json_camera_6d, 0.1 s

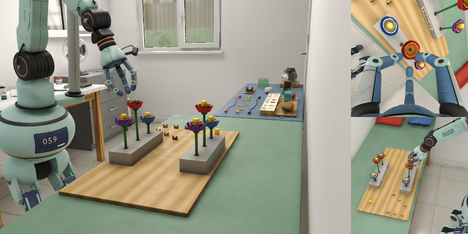R -164 -92 1107, 40 92 3, 3 2 -100, 32, tips 0 -24 146, 20 12 147, -21 12 146. Base. Camera 406, -3 -97 -25
{"arm": {"position": [-0.164, -0.092, 1.107], "rotation": [0.916, -0.401, 0.016, 0.026, 0.019, -0.999], "gripper": 0.032, "thumb": [0.000, -0.024, 0.146], "index": [0.020, 0.012, 0.147], "middle": [-0.021, 0.012, 0.146]}, "base": [0.000, 0.000, 0.000]}

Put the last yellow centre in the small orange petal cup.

{"arm": {"position": [-0.156, -0.097, 1.112], "rotation": [0.905, -0.424, 0.028, 0.038, 0.014, -0.999], "gripper": 0.034, "thumb": [0.000, -0.025, 0.146], "index": [0.021, 0.013, 0.147], "middle": [-0.022, 0.013, 0.146]}, "base": [0.000, 0.000, 0.000]}
